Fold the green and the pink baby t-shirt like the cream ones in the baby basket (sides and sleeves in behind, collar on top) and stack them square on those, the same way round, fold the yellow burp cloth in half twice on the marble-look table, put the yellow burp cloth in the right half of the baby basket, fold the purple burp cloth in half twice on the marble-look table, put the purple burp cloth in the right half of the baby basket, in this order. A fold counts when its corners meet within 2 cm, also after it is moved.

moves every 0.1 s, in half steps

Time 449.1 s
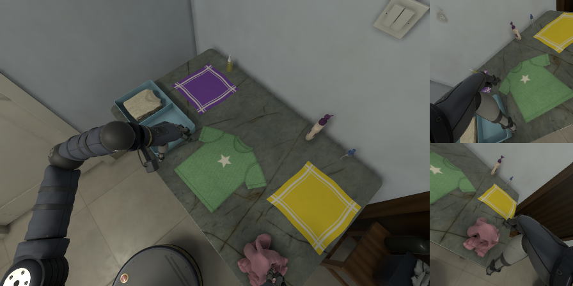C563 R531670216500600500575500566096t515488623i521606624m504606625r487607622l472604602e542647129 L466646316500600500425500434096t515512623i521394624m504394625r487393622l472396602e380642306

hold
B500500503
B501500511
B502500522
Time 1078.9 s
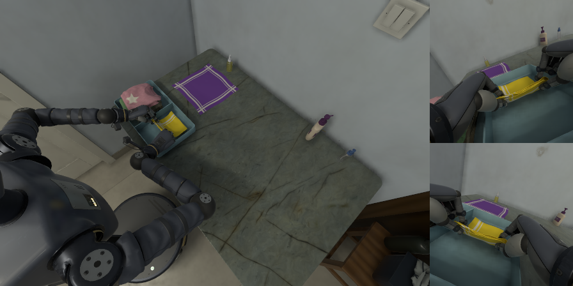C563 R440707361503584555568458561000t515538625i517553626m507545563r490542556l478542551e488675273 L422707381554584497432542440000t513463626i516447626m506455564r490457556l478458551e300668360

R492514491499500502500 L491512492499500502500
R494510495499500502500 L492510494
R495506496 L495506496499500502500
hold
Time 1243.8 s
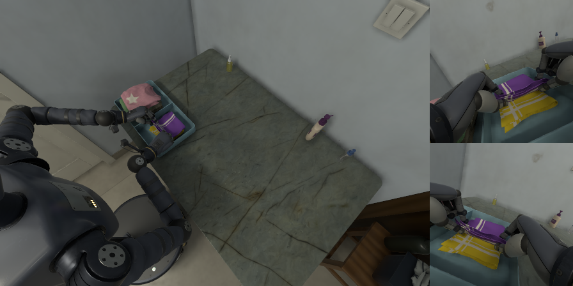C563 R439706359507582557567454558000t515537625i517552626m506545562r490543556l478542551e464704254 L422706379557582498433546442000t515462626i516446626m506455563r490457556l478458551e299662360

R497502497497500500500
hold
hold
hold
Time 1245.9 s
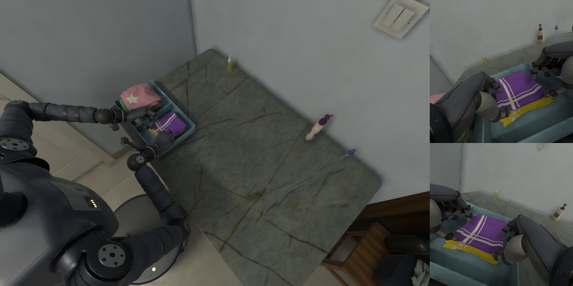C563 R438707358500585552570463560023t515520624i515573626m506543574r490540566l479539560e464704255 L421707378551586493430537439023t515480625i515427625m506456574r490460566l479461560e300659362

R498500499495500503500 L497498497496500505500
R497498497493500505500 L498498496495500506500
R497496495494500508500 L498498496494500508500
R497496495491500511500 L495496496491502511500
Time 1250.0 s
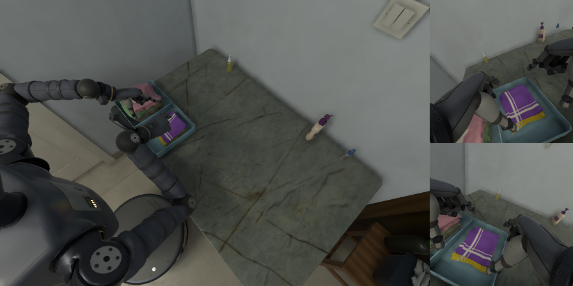C563 R440674356487592538571482568072t515488623i515605624m506544574r490540566l479539560e469690277 L421675377536592482426516434072t515512623i515395624m506456574r490460566l479461560e304643370

R511484493504496493500 L506484500504498498500
R514484493504496493500 L507484498504498498500
R516486493504496493500e528486495 L507484498505498497500
R518486491504496493500e535482493 L508486499505498497500
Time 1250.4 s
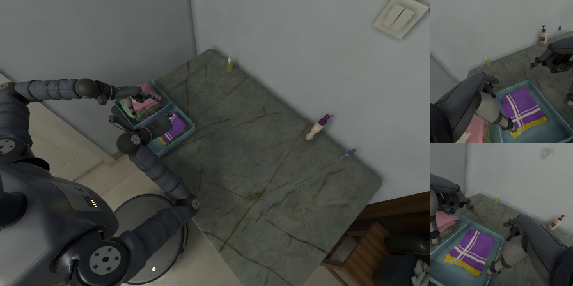C563 R443671354492591540567476570072t515488623i515605624m506544574r490540566l479539560e473688276 L422671377538592486428520434072t515512623i515395624m506456574r490460566l479461560e305642371

R519488490502496494500e536482491 L508488499504498498500
R519488490502496494500e536482488 L508488499504498498500
R519490490502496494500e534482487 L508490499504498498500
R518492491502498494500e532484487 L508492499
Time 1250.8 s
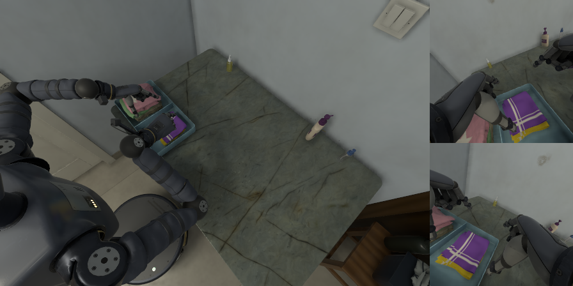C563 R447669352495591541564471571072t515488623i515605624m506544574r490540566l479539560e481684274 L424669378539591490429523434072t515512623i515395624m506456574r490460566l479461560e307643372

R514494493501498496500e526484491 L507494498501500498500
R510496495e522486492
R504500498501498498500 L501498498501498498500
hold
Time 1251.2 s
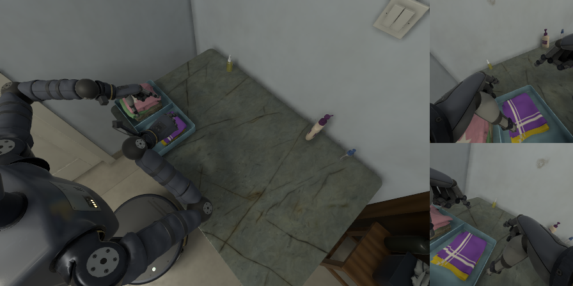C563 R449668351496591542562469572072t515488623i515605624m506544574r490540566l479539560e485681272 L425668377540591491430524433072t515512623i515395624m506456574r490460566l479461560e308643372

R500498500500500500500 L500500500
hold
hold
hold
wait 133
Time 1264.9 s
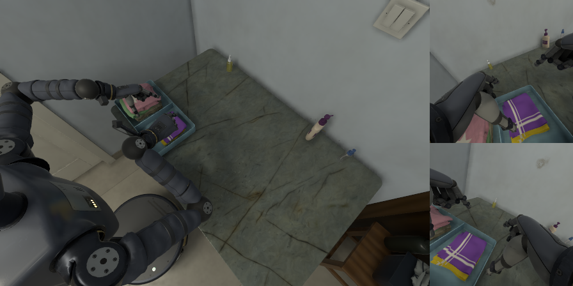C563 R449668352496591542562469572072t515488623i515605624m506544574r490540566l479539560e485681272 L425668377540591491430524433072t515512623i515395624m506456574r490460566l479461560e308643372

B495500500
B484500500
B470500503
B457499508
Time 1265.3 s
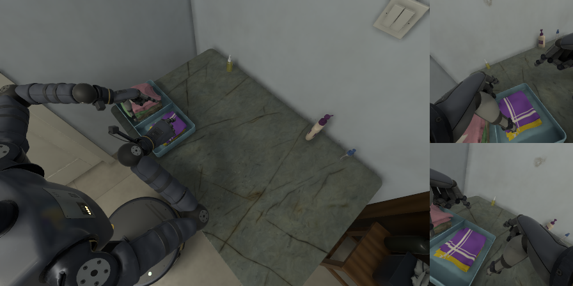C563 R446668344496591542564470571072t515488623i515605624m506544574r490540566l479539560e481681265 L422669370540591490428524434072t515512623i515395624m506456574r490460566l479461560e306643368

B448499510
B443498508
B441498507
B444498505
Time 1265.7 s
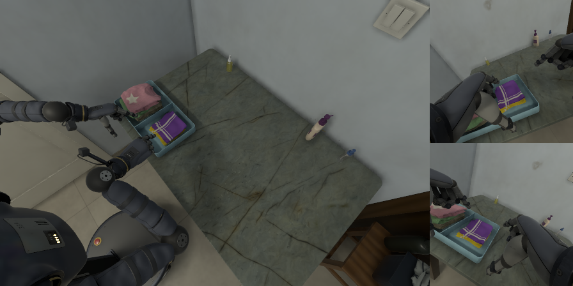C563 R428668324496591542563469572072t515488623i515605624m506544574r490540566l479539560e466681247 L404668350540591490429524433072t515512623i515395624m506456574r490460566l479461560e289643348

B450498503
R502502501 B460498503
B473498501
B487498499
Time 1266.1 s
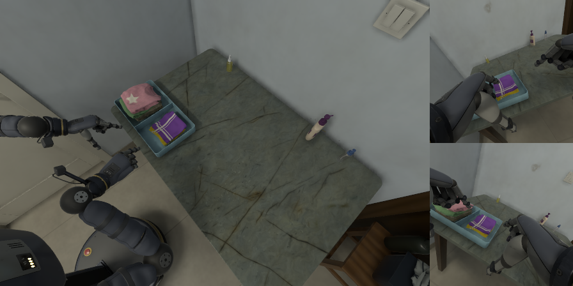C563 R417668312496590542562469572072t515488623i515605624m506544574r490540566l479539560e454681234 L392668338541591491430525433072t515512623i515395624m506456574r490460566l479461560e277643333

hold
hold
hold
hold
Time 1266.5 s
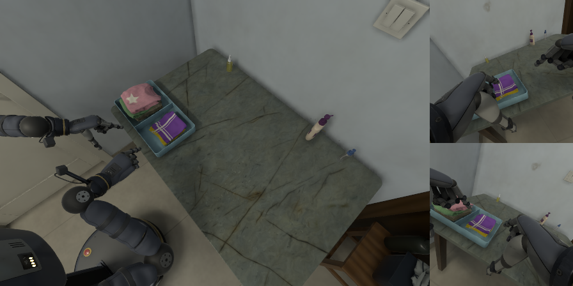C563 R418668313496591542562469572072t515488623i515605624m506544574r490540566l479539560e454681233 L393668338540591491430524433072t515512623i515395624m506456574r490460566l479461560e277643333

hold
hold
hold
B500500500
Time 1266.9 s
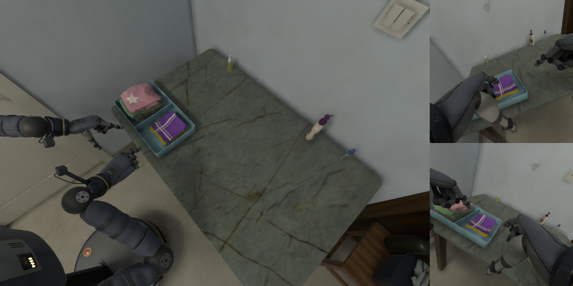C563 R418668312496591542562469572072t515488623i515605624m506544574r490540566l479539560e454681233 L394668338540591491430524433072t515512623i515395624m506456574r490460566l479461560e277643333

hold
hold
hold
hold
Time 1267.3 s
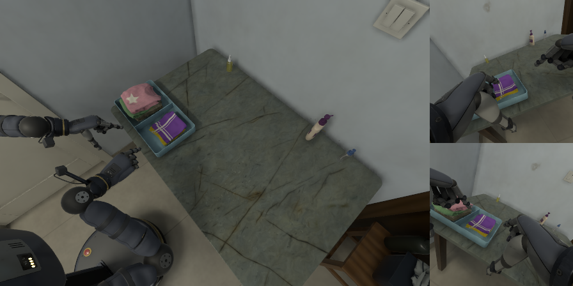C563 R418668312496591542562469572072t515488623i515605624m506544574r490540566l479539560e454681233 L393668338540591491430524433072t515512623i515395624m506456574r490460566l479461560e277643333

hold
hold
hold
hold
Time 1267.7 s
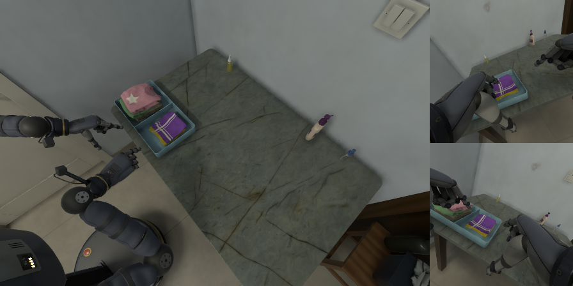C563 R418668312496591542562469572072t515488623i515605624m506544574r490540566l479539560e454681233 L393668338540591491430524433072t515512623i515395624m506456574r490460566l479461560e277643333

hold
hold
hold
hold
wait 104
done
